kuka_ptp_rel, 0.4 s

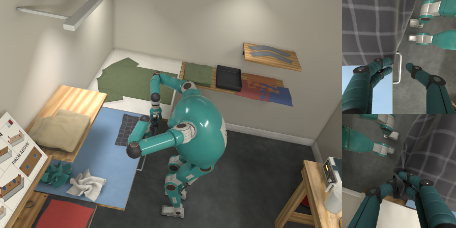R joints 86 57 -63 141 87 -94 82, 285 -121 829, -11 0 -99, 93 35 -10, 0, tips 0 -2 145, 12 7 147, -12 1 147. L joints 96 67 -74 140 -92 84 -86, 314 145 832, -7 0 -100, -100 1 7, 28, tips 0 23 145, 12 -23 147, -12 -22 147. Torso joints 402. Base. Camera 124 1560 2351, 3 -77 -64, -98 -14 13

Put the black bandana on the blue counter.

R: GRIP(0.6)
L: PTP_REL {A1 0.17, A2 0.19, A3 0.26, A4 0.11, A5 0.38, A6 0.08, A7 0.49}
L: GRIP(28.0)
